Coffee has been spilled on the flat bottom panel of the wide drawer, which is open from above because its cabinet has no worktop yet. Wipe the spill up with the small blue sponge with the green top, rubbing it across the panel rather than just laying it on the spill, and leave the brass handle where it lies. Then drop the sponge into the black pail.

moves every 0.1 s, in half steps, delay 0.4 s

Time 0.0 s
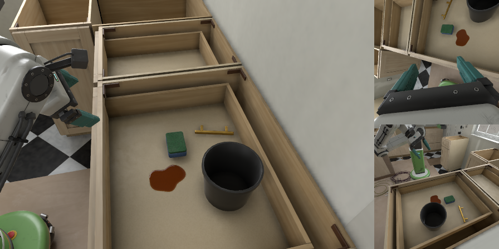C546 R445594355521581555553537424094e407596263

hold
R505504506500504500500
R512510514499512498500
R520516525497522495500
R526520533495530494500
R530526538496536493500
R533526541496536493500
R533526541496536493500
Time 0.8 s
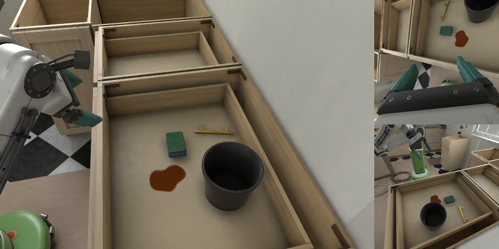C546 R447595357525581553549536421094e408596263

R534528539496538493500
R532528539495538494500
R532528539493538494500
R530528540493538494500
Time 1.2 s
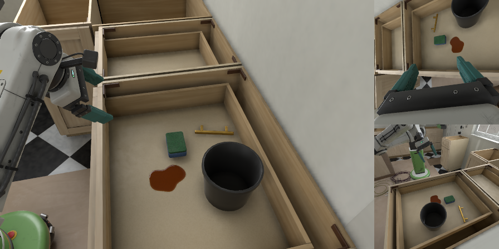C546 R455602367543581540526531409094e422586268

R530526540493538496500e589452594
R530526538493538496500e580424595
R530528538491538495500e570414600
R528528538492538498500e559424610
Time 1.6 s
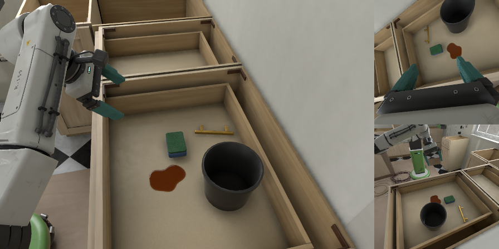C546 R462608375556580522501526404094e441579282

R528528538492538498500e549438615
R526526537492538498500e539444614
R526528537492538500500e529452611
R526528539492538500500e521458611
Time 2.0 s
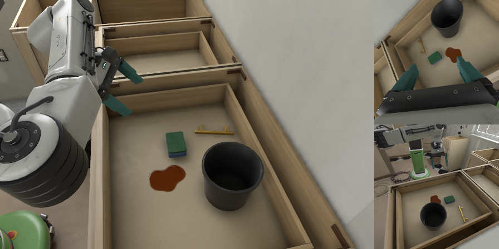C546 R468613382561579504478522405094e454567298

R526528539492538500500e514470613
R526528539492538500500e510488605
R526528539491536502500e504494597
R524528539491536502500e501506592
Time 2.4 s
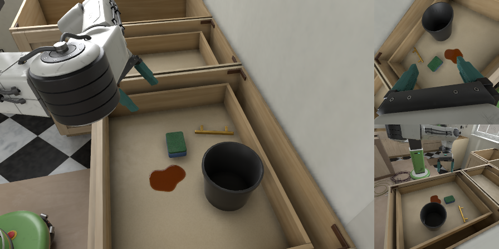C546 R474619390560578482452517414094e462555322

R523526540491536502500e498508591
R523528540491538502500e492504589
R523528540493538502500e487510590
R523532540493536504500
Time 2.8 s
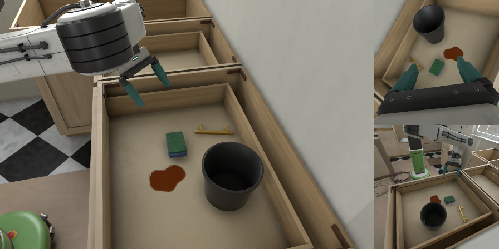C546 R480626399552576461430512429094e465551344

R524540539493536504500
R524558530494536505500
R523576520494534505500
R521592506495528503500
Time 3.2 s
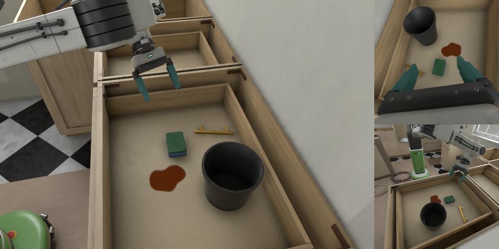C546 R485633409535573442411506454094e463555368

R517600491496520501500
R514592481498512501500
R508574480
R503544484
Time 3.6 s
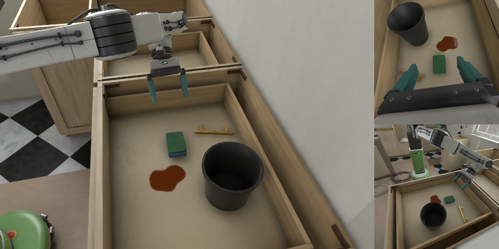C546 R490648413516571432403501478094e460572381

R500518492
hold
hold
hold
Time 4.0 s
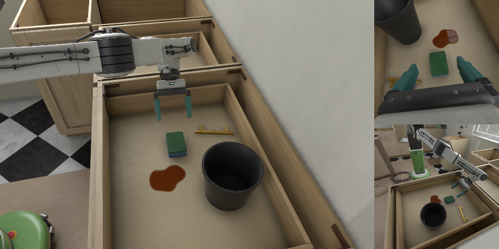C546 R492663410512570430401499483094e458583384

hold
R503538484500500500460
R505576468502502499460
R506592458502500499460
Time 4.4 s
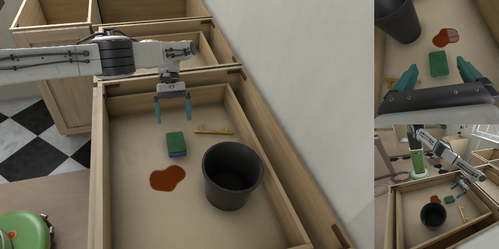C546 R492664409512570430402500483094e458584383

R505580462500500500500
R504554474500500500500
R502524488500500500460
R501504496500500500460
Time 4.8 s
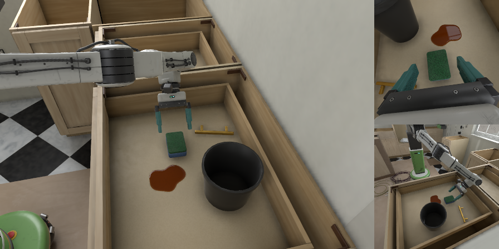C546 R493675405512571431401500483094e457589382

R500500500500500500460
R500500500500500500490
R500500500500500500490
R498500499500500500490
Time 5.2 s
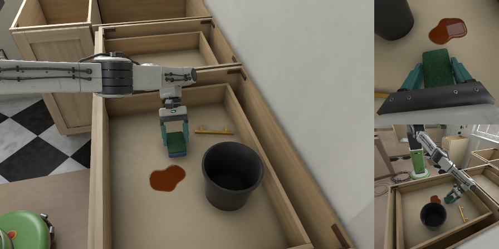C546 R493684400512571430401500483065e456596381

R503500497500498500490
R524500489500492500490
R551502478500486500490
R573502459500482500490
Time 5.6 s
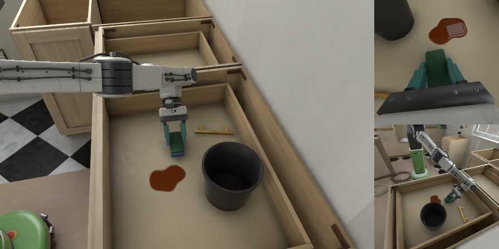C546 R494684401512571430401500483045e456596381

R578502442500482500490
R554500424500490500490
R522500415501500498490
R483500418501504498500e527480410
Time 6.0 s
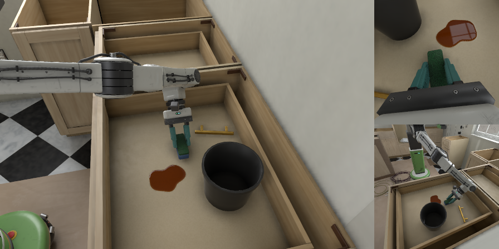C546 R503684396518571432403500475036e457596378

R451500427500504500500e522484406
R425500438
R411500442
R402500445500504500490
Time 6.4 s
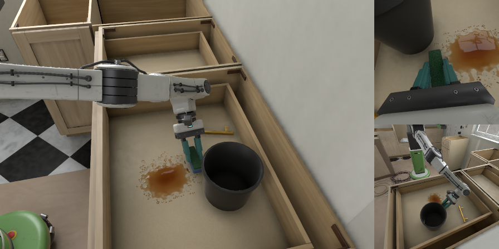C546 R508685379520571432404501472031e462592364

R399500447
R399500449e495512432
R400500451499502502500e492520431
R402500458499504502500
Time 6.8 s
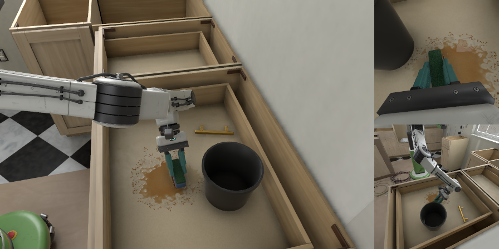C546 R493685368520571433404501472031e465589350

R409500470
R429500501e492526491
R454500534e488548505
R481500570
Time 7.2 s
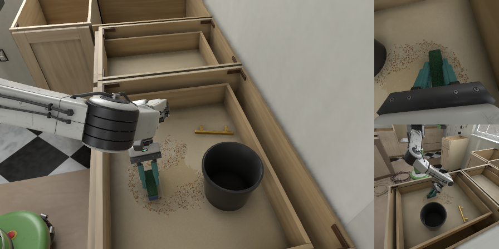C546 R472685357519571432403501474030e464589335

R506500592e503516580
R530500603500498500500e502508597
R547500600500496500500e498504589
R566502587500494500500
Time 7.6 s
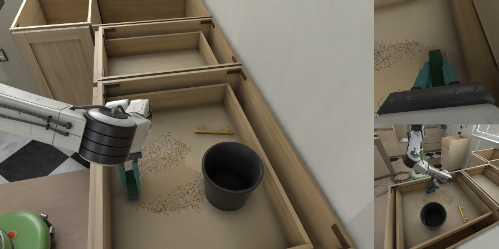C546 R459685360517571432403500475030e463595332

R581502570501494498500
R598502542501492498500
R607502513500488500500
R606502475500484500500
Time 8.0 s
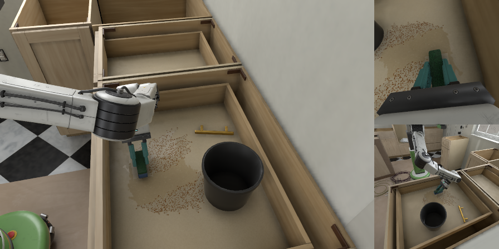C546 R468685383519571432404500473030e462598354

R594502443501482498500e510490453
R576502414501480498500
R555502402500478500500
R535502391500476500500
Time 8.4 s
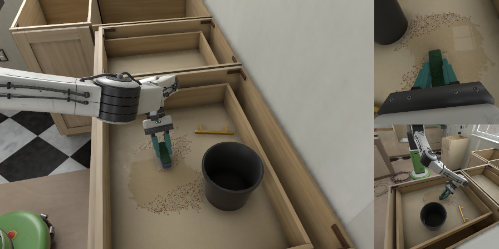C546 R486685388523571433405499467030e462596360

R516502390500474500500
R498502389500472500500
R482502392500470500500
R470502405500472500500e483470405
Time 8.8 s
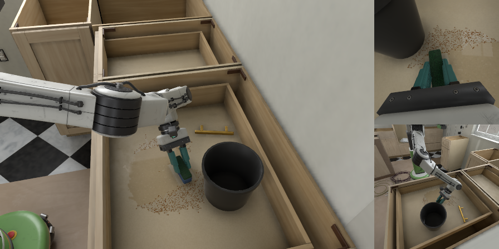C546 R501685368534571439413501451030e465590342

R468502426499476502500e475490409
R479502458499486502500e481502440
R490502484
hold
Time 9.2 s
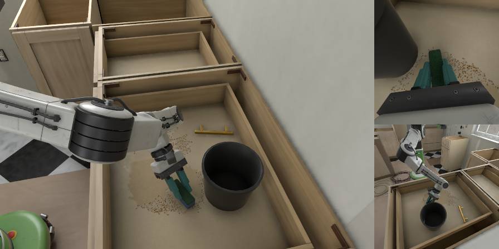C546 R500685348546571446423501436030e464584326

hold
R474502496500510500500
R445502496498518501500
R415504499498528501500
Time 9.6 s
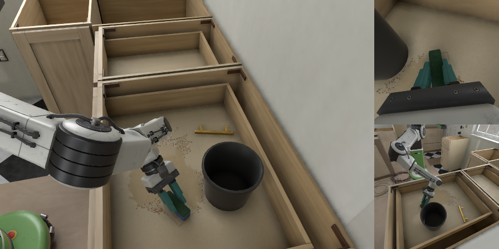C546 R497685341550571450429501429030e460583313

R398504505499534502500
R395504516499538502500
R400504533498538501500
R419504553498532501500
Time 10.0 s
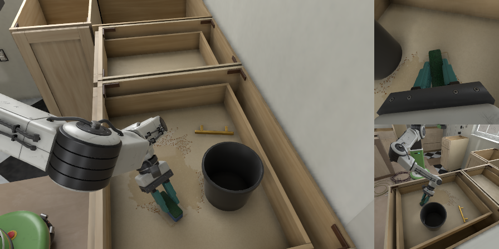C546 R487685341544571445421501438030e460586313

R443504571499524502500
R482504587499508502500
R515504596499492502500
R527504604500480500500
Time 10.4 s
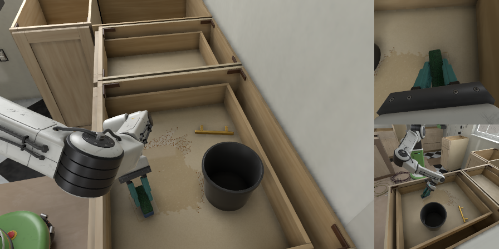C546 R469685345530571436409501458030e459593315

R524504607500472500500
R501504607500468500500
R478504606500468500500
R470504608500470500500
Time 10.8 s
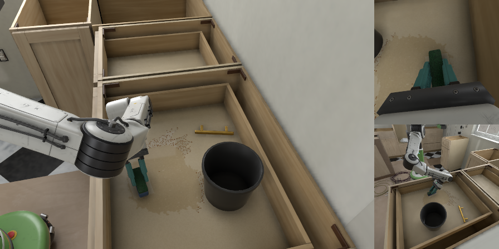C546 R467685363528571435408500460030e461600329

R480504607500476500500
R509504597500484500500
R539504587498488499500
R570504573500490500500
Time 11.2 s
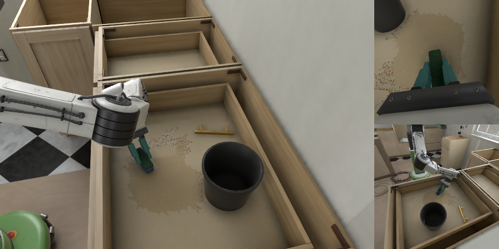C546 R466685388543571444421500439030e461601353

R590506561501488498500
R602506550501486498500
R606506538501484498500
R605506519500484500500
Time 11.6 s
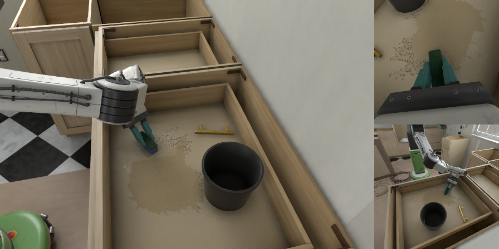C546 R472685406548571448427499432030e459600367

R599506496500482500500
R580506462501486498500
R563506429501490498500
R551504407500492500500
